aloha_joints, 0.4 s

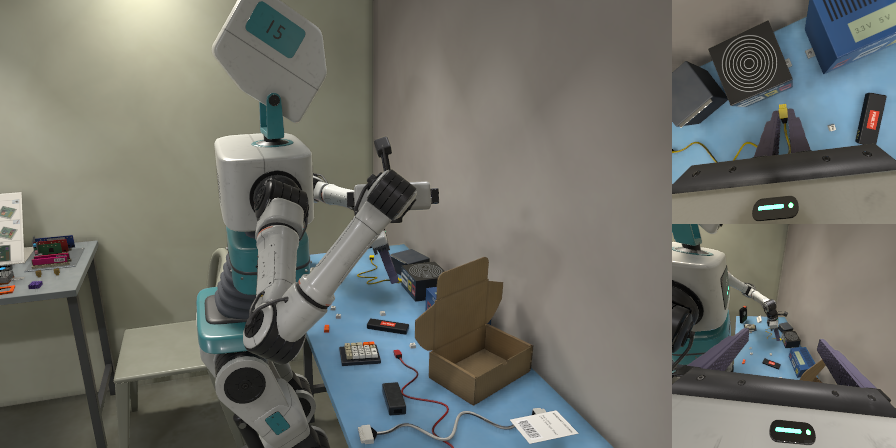R joints -27 58 76 118 -34 95 -40, 263 -321 466, 33 89 -32, 94 -33 5, 128. L joints 50 41 -72 120 -138 87 57, 434 134 72, 33 -6 -94, -25 -97 -2, 15. Torso joints 345. Base. Camera -100 -1320 784, 22 92 -33, 97 -25 -2
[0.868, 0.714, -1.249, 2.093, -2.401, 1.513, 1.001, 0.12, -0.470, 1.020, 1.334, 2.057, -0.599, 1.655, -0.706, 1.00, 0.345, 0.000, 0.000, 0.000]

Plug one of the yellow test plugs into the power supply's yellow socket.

[0.804, 0.680, -1.247, 2.075, -2.546, 1.548, 1.233, 0.00, -0.470, 1.020, 1.334, 2.057, -0.599, 1.655, -0.706, 1.00, 0.345, 0.000, 0.000, 0.000]
